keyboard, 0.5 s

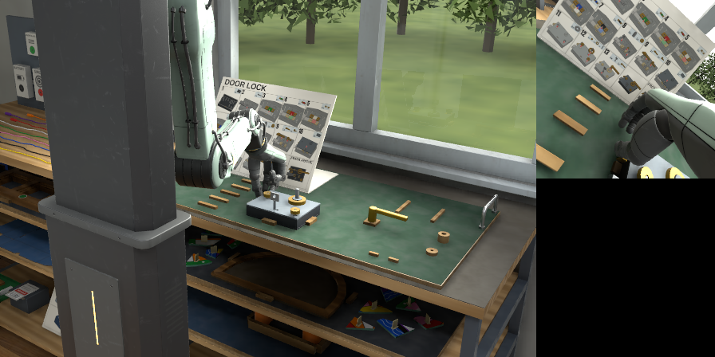R -3 694 1662, 0 100 0, 55 0 83, 26, tips 20 34 148, 31 79 150, 8 79 149, -14 48 80. Base. Camera 735, 0 37 93, 100 -1 0

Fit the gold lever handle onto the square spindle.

> a2 r30 w1
